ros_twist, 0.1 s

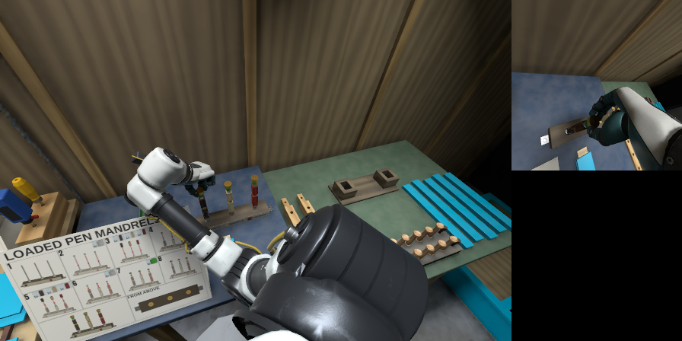R 429 -371 1005, 0 0 -100, 11 -99 0, 17, tips 15 31 125, 24 62 126, 6 63 126, -10 40 64, -21 39 57. Base. Head -58 45. Camera 35 -72 1552, 38 -60 -71, -85 -53 0

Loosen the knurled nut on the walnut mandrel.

twist: {linear: {x: -0.004, y: 0.000, z: 0.001}, angular: {x: 0.01, y: 0.01, z: 1.86}}
gripper: {position: 0.002}
thumb: {thumb_x: 0.000, thumb_y: 0.000, thumb_z: 0.000}
index: {index_x: 0.000, index_y: 0.000, index_z: 0.000}
middle: {middle_x: 0.000, middle_y: 0.000, middle_z: 0.000}
ring: {ring_x: 0.000, ring_y: 0.000, ring_z: 0.000}
little: {little_x: -0.003, little_y: 0.005, little_z: -0.012}
cmd_vel: {linear: {x: 0.000, y: 0.000}, angular: {z: 0.00}}
head: {pan: 0.00, tilt: 0.00}
